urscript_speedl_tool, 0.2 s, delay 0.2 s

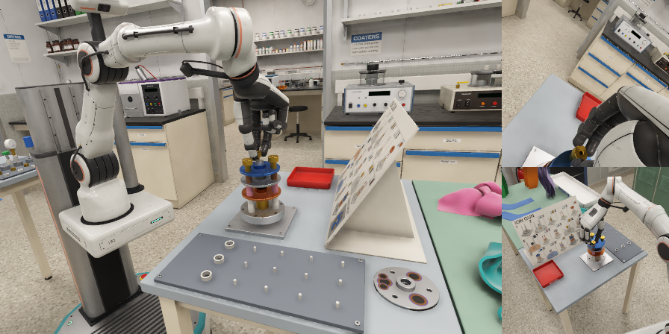R 0 198 697, 0 100 0, 44 0 90, 13, tips 21 49 176, 34 85 178, 9 82 177, -14 58 82, -31 59 74. Base. Camera 373, -2 33 94, 100 7 0

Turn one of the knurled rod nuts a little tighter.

speedl(in_tool([0.004, -0.001, 0.000, 0.00, -0.01, 0.54]), a=5)
rq_move(255)
set_thumb([0.000, 0.000, 0.000])
set_index([0.000, 0.000, 0.000])
set_middle([0.000, 0.000, 0.000])
set_ring([0.001, 0.005, -0.002])
set_little([0.000, 0.000, 0.000])
set_base([0.000, 0.000, 0.00])
